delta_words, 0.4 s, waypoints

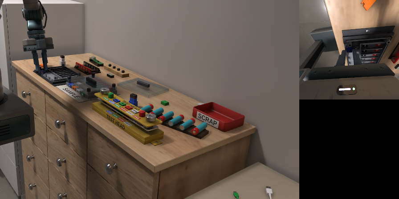R -417 405 1320, 17 97 -20, 78 0 63, 22. Base. Camera 1336, 3 36 93, 100 -7 0

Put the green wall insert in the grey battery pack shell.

R right 19 up 35 near 11 tipaway 2 cw 6 tipright 1 open 5 B500500500
